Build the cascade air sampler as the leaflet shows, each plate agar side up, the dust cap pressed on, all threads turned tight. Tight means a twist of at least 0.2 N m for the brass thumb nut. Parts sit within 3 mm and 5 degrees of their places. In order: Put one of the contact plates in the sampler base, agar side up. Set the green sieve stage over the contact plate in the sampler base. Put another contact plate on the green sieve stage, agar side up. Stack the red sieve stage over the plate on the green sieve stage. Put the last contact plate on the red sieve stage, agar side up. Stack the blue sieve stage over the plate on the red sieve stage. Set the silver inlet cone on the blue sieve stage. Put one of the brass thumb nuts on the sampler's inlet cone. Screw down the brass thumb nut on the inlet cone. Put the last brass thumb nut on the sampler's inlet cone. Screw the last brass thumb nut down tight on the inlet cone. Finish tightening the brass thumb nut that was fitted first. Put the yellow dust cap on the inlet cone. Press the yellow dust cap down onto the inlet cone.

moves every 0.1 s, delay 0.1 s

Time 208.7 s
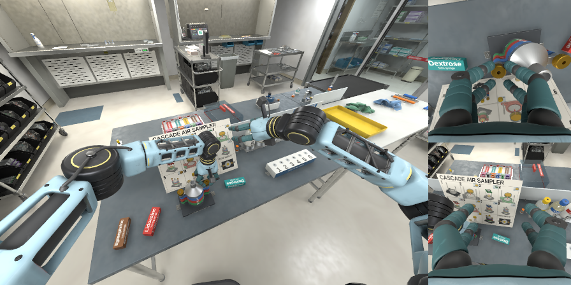C542 R526578355457557570585500552083t519450631i519549631m481549631r481451631e612570279 L491638339493600497408493463014t519515632i519485631m481485631r481515631e436563295

L499500499506421502500e500500499
L499499499505421501500
L499499499505421501500
L499499498505422501500e500499500
L499500498505422502500
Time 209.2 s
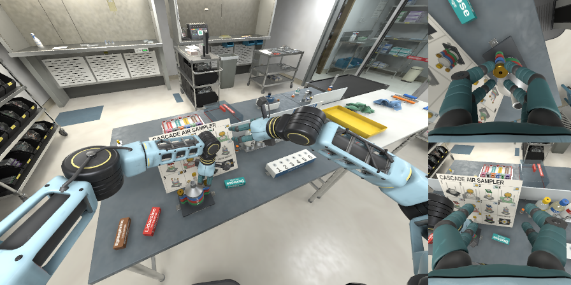C542 R526578355457557570585500552083t519450631i519549631m481549631r481451631e612570279 L491638340494600497494497400014t519515632i519485631m481485631r481515631e436563294

L499500498506422502500
L499502499506421502500e502501500
L499504499506421502500
L499506499505421502500
L499507498505425502500t500494500i500505500m500506500r500495500e503505499
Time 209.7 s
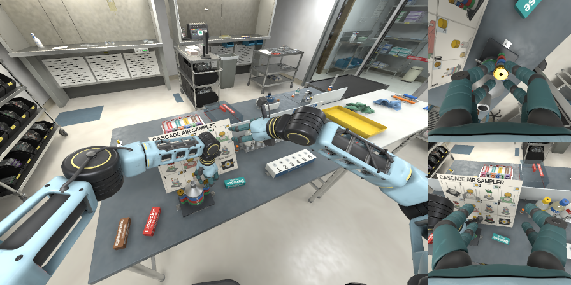C542 R526578355457557570585500552083t519450631i519549631m481549631r481451631e612570279 L490639340493600497587504451014t519515632i519485631m481485631r481515631e436563294

L499505498504446501500e504503501
Lt500494500i500505500r500495500
L499500499501489500500t500494500i500505500m500506500r500501500
Lt500495500i500505500m500501500
Li500505500
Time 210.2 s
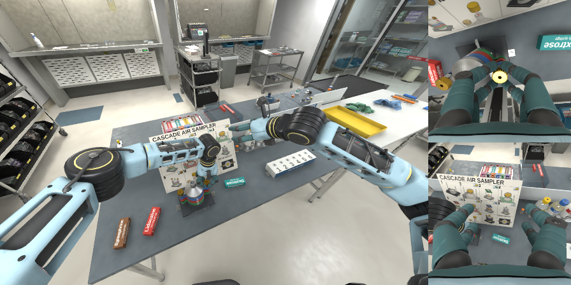C542 R526578355457557570585500552083t519450631i519549631m481549631r481451631e612570279 L491640339493600497598507518002t519508632i519490631m481490632r481511631e437564295

Lt500497499i500503499m500505498r500495499
Lt500494497i500507496m500510496r500490497
Lt500491495i500512493m500515493r500485494
hold
Lt499491496i500513494m500513494r500487495
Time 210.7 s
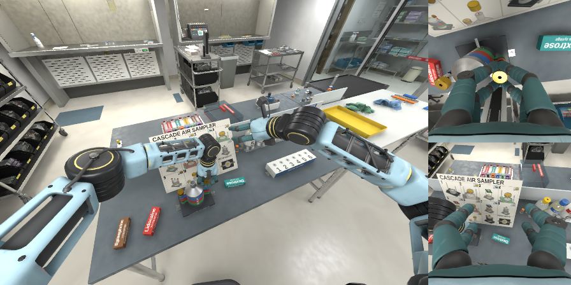C542 R526578355457557570585500552083t519450631i519549631m481549631r481451631e612570279 L491641339493600497598507519000t519504631i519493631m481494630r481508630e437564295

L499499500499513499500r500489495
L499499500498537499500
L499500500497559498500t500492496
L499499500496572498500t500492496e501499500
L500499500495577498500
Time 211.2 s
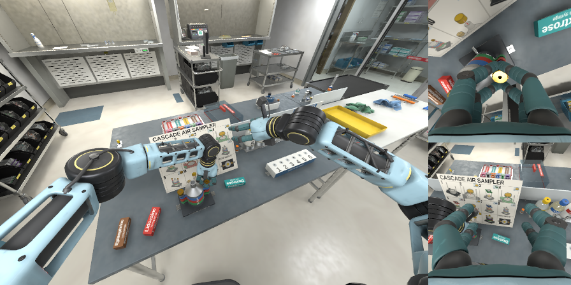C542 R526578355457557570585500552083t519450631i519549631m481549631r481451631e612570279 L491641339494600497597506478000t519504631i519493631m481498629r481505629e437564295

L500499500495578498500
L500499499495578498500e503499501
L500499499495578498500
L500499499495578498500
L499499499495578498500
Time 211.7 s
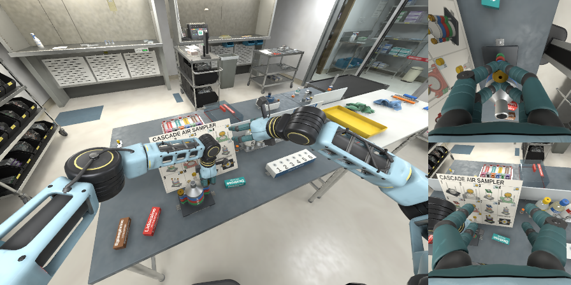C542 R526578355457557570585500552083t519450631i519549631m481549631r481451631e612570279 L491641339494600497525499403000t519504631i519493631m481498629r481506629e437564294

L499499499495578498500e503499501
L499499499495578499500
L499499499495577499500
L498499498495577498500
L498499499495577498500e501499500
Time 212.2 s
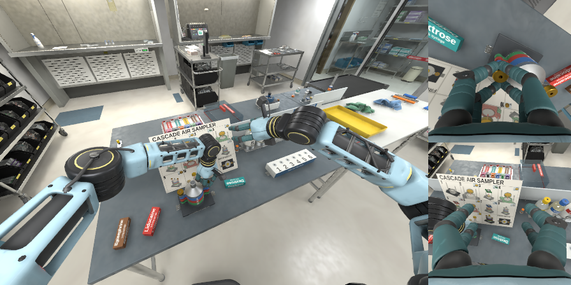C542 R526577355457557570585500552083t519450631i519549631m481549631r481451631e612570279 L491641339493600497425493434000t519504631i519493631m481498629r481506630e437564294

L498499499495577498500
L498499499495578498500
L498499499495578498500e502499500
L498499499495578498500
L498499500496577498500
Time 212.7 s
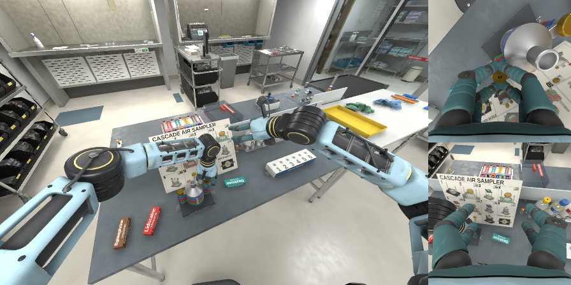C542 R526577355457557570585500552083t519450631i519549631m481549631r481451631e612570279 L491641339494600497407496537000t520501630i519494630m481498629r481506629e437564295

L499499500496577499500
L499499500496577499500e503499500
L499499499495578499500
L498499500495578498500
L498499500495578498500e502499501
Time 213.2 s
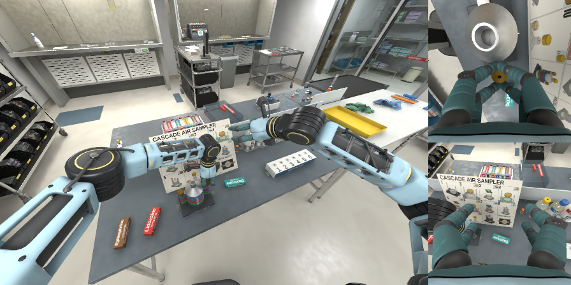C542 R526578355457557570585500552083t519450631i519549631m481549631r481451631e612570279 L491641339494600497491502600000t520501629i519493631m481498629r481505629e437564295

L498499500495577498500
L498499499496564499500t499497498i500512494m500507497r500492497
L498498499498541499500t499504500i500505497m500499499r500499499
Lt499511501i500497499m500490501r500506501
Lt499512502i500494500m500487502r500508501
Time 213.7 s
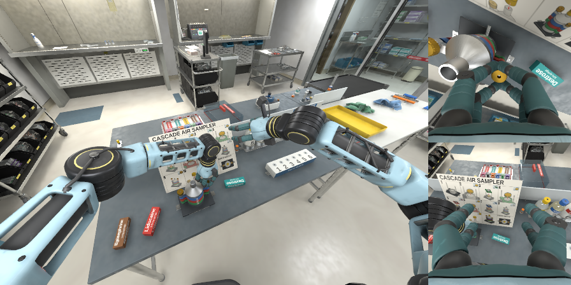C542 R526577355457557570585500552083t519450631i519549631m481549631r481451631e611570279 L491640339494600497571507570000t519503629i519491631m481498629r481507630e437563295

Lt499511502m500486503r500508502
Li500495500m500486503
Lt500502500i500498500m500491502r500502500
Lm500498501
Lm500502500
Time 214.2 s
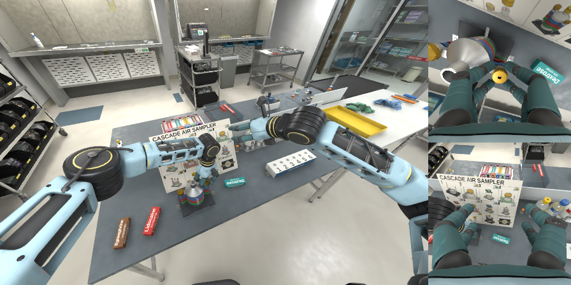C542 R526577355457557570585500552083t519450631i519549631m481549631r481451631e612570279 L491640339494600497573506568014t518515631i519485631m481482632r481515631e437563294

hold
hold
hold
L499487499500498500500t500510500i500490500m500491500r500510500
L499472499500493500500
L499452499502479500500e494475503
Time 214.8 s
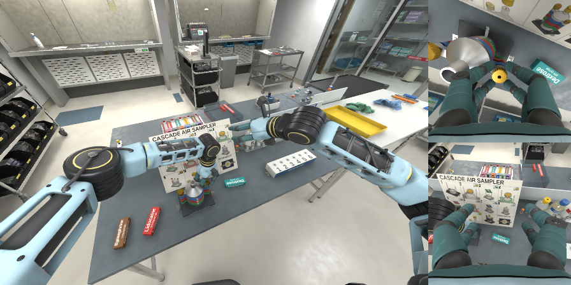C542 R526577355457557570585500552083t519450631i519549631m481549631r481451631e612570279 L491640339494600497573506568017t518516631i519484631m481484632r481516631e436563294

L498438500503464500500e491468502
L490432505503449499500e487464500
L480435512503439499500
L465454523503433499500
L457479530503431499500
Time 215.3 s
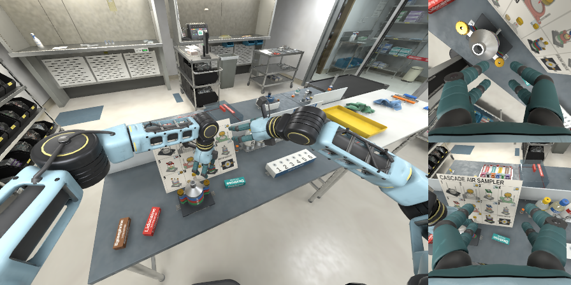C542 R526578355457557570585500552083t519450631i519549631m481549631r481451631e612570279 L488617341496600498530503595033t518525631i519475631m481476632r481525631e431551295

L471510523503431499500e494505499
L494534510503432499500
L522550493502435499500
L537555484502440499500
L538553481502451499500
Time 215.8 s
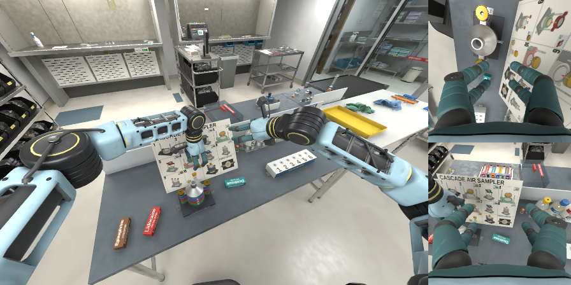C542 R526578355457557570585500552083t519450631i519549631m481549631r481451631e612570279 L481620348498600499438500579034t518525631i519475631m481476632r481525631e430553294

L530547484502463499500e524523501
L517538490501477499500
L507528494t500495500i500506500m500506499r500496500
L501517497
L500507498t500495500m500506500r500496500
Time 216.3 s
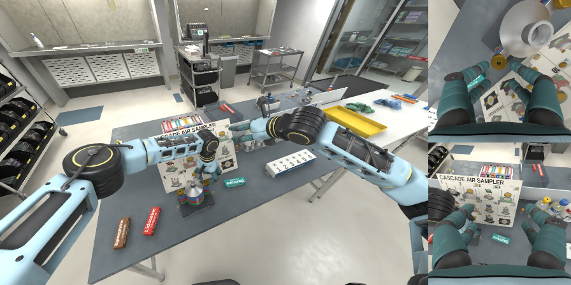C542 R526578355457557570585500552083t519450631i519549631m481549631r481451631e612570279 L492639344499600499408499539032t518524631i519476631m481476631r481524631e437562295

Lt500495500i500506500m500505500r500496500
Lt501500500i500501500m500505500r500496500
Lt500501500m500505500r500496501
Lm500505500r500496500
Lm500505500r500495500
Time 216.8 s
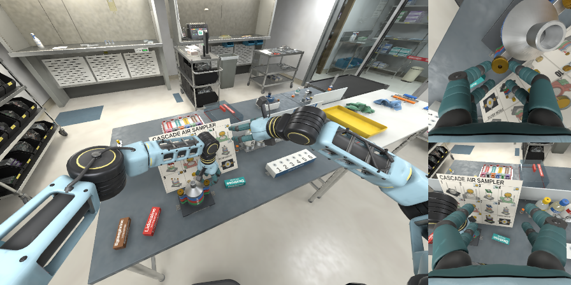C542 R526578355457557570585500552083t519450631i519549631m481549631r481451631e612570279 L493641343499600500408500538025t519521631i519480632m481485631r481518631e438563295

Lt500499500m500505500r500495500
Lm500505500r500495500
Lm500505500r500495500
Lm500505500r500495500
Lm500505500r500495500
